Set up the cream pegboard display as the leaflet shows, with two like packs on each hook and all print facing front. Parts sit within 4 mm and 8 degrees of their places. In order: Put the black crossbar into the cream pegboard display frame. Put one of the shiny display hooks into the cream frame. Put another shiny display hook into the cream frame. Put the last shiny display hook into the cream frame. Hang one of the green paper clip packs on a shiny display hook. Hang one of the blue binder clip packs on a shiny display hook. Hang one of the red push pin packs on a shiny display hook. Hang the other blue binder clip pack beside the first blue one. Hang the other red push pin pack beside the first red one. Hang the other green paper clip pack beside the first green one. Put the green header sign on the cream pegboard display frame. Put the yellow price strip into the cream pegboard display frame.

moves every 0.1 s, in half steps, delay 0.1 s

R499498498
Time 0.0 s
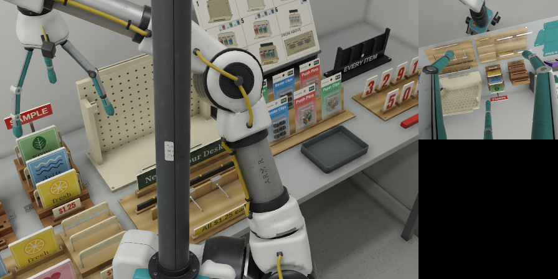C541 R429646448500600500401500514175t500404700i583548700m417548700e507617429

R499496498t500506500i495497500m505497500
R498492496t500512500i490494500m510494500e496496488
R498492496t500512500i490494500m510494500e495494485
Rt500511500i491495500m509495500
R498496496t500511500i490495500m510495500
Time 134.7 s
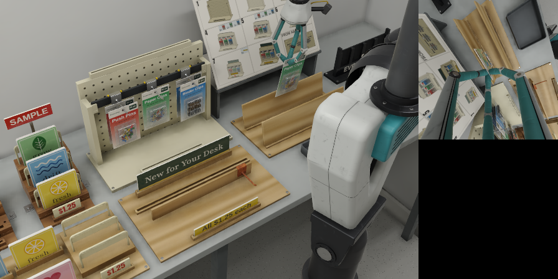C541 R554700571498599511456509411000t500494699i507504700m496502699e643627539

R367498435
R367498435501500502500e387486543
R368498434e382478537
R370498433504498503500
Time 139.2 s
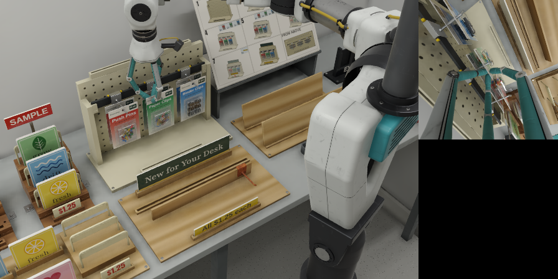C541 R460707537500600510455508411006t500491699i510505700m493504699e548633541

Rt500498500i501501499m497502500
hold
hold
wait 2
R500496496
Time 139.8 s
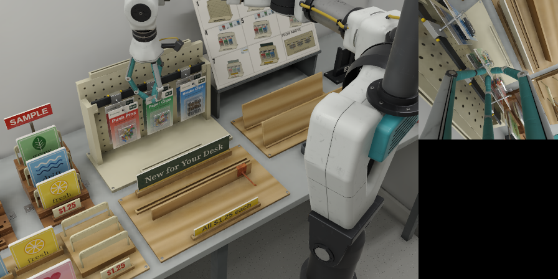C541 R460707537500600510455509411012t500488699i511507699m489506699e548633541

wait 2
R500484496
R502470495
R504458491
R510456484t500496500i502501500m497502500
R523466466t500495500i503502500m496503500
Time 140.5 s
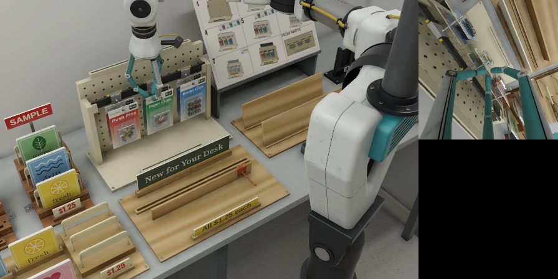C541 R460704536500600510455508411012t500488699i511507699m489506699e548631541

R539482444
R558498424
R571514410498500501500
R575540413495500498500
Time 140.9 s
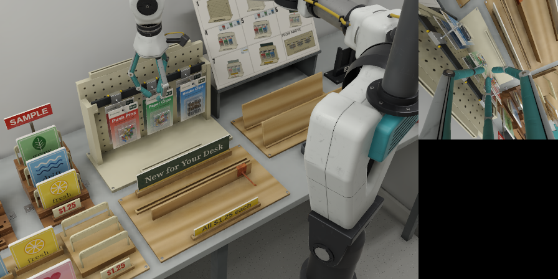C541 R465700529499599510455509411021t500483699i514508699m485509699e552630543

R572568426490500498500
R563592446487500497500e547548514
R553608462486500498500
R539610476488500499500
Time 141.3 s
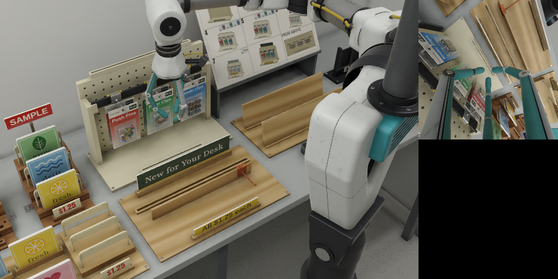C541 R475707518499600507455506411021t500483699i514508699m485509699e559635546

R527602482490500498500
R514582488
R507560492
R502534495
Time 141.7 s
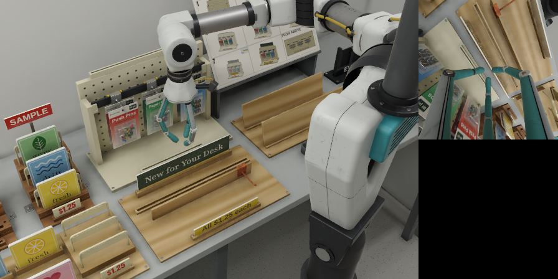C541 R482726514500600501455501411021t500483699i514508699m485509699e563644546

R501516497
hold
hold
R501498497
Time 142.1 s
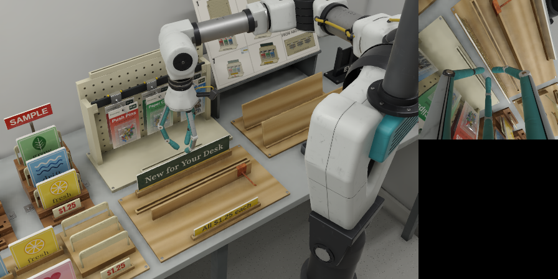C541 R482731513500600500455500410021t500483699i514508699m485509699e563646545

hold
R501506497
R501518497
R501532497
R498536496
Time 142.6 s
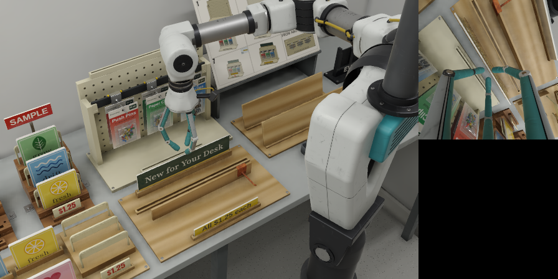C541 R482732513500600500455500410021t500483699i514508699m485509699e563647545

R499534498
R501530497
R501524497
hold
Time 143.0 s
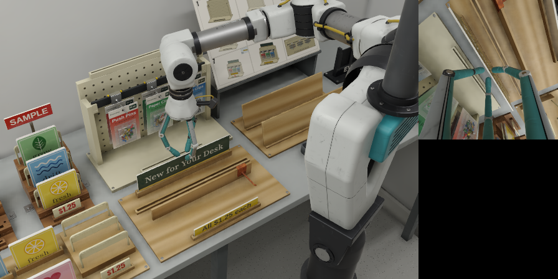C541 R482738513501600500455500410021t500483699i514508699m485509699e563649544

hold
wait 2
Rt500504500i496498500m504497500
hold
Rt500504500i496498500m504497500
